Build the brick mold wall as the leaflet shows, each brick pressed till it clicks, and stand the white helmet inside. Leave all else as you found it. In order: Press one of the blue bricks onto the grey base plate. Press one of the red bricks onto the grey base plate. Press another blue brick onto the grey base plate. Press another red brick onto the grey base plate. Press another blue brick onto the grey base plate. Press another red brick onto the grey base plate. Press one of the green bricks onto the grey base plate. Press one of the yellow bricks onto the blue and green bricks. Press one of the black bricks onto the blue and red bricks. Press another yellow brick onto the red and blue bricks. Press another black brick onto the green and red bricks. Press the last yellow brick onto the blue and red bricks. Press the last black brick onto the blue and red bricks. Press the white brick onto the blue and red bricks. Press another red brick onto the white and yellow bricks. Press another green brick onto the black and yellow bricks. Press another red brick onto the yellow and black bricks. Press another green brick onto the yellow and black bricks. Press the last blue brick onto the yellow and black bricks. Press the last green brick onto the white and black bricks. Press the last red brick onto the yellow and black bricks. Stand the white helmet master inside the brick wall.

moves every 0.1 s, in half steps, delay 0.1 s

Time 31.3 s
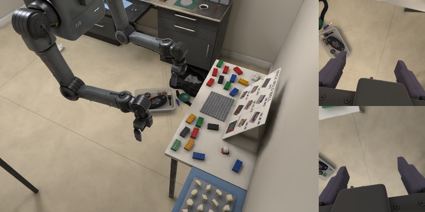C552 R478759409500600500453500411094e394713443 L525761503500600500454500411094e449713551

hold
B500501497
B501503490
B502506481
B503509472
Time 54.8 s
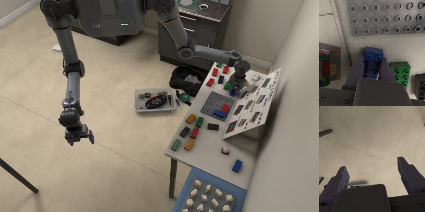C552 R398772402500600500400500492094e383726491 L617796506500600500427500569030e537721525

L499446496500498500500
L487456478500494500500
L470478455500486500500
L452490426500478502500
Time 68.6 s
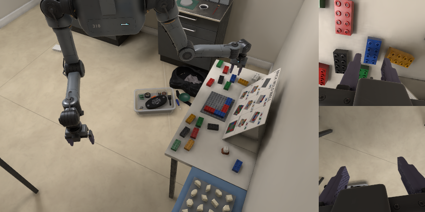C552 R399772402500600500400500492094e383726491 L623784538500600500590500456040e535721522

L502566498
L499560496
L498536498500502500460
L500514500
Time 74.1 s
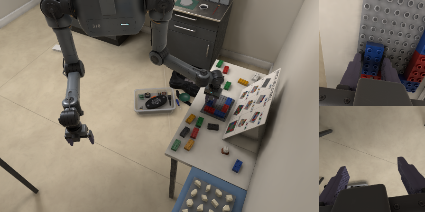C552 R398772402500600500400500492094e383726491 L576790483500600500587500450040e498728522

L508478549500504500500
L509480576500506500500
L513478593500508500500
L518480607500510500500
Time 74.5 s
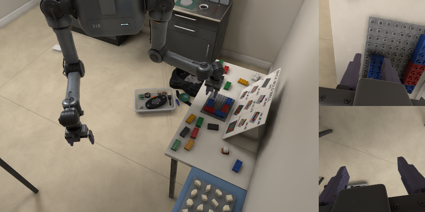C552 R398772402500600500400500492094e383726491 L578785495500600500585500447040e496727525

L519486612500510500500
L516494609500508500500
L514500599500506500500
L512504577500506500500
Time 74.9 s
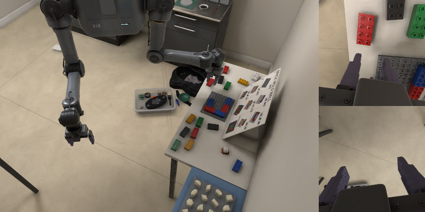C552 R398772402500600500400500492094e383726491 L582783520500600499581500441040e493727524

L510504557502506500500
L504502530
L502500510
hold
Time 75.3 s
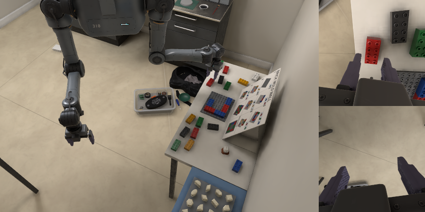C552 R398772402500600500400500492094e383726491 L583784530500600500579500439040e495728521

hold
L500536498500492500500
L499570496500486500500
L499562494500490500500
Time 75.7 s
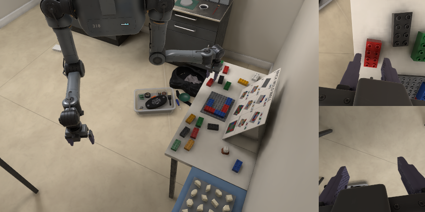C552 R399772402500600500400500492094e383726491 L583789530500600500581500442040e495728520

L502536498
L500516502
hold
L500500498
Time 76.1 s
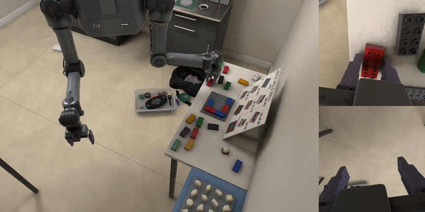C552 R398772402500600500400500492094e383726491 L583796529500600500583500444040e497728515

L502500500500500500460
hold
hold
hold
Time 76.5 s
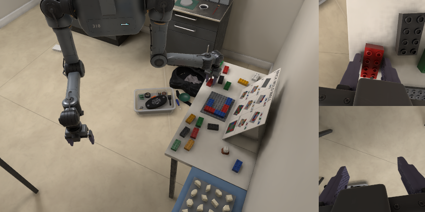C552 R398772402500600500400500492094e383726491 L583796529500600500583500444040e497728515

hold
hold
L500494500
L500470500
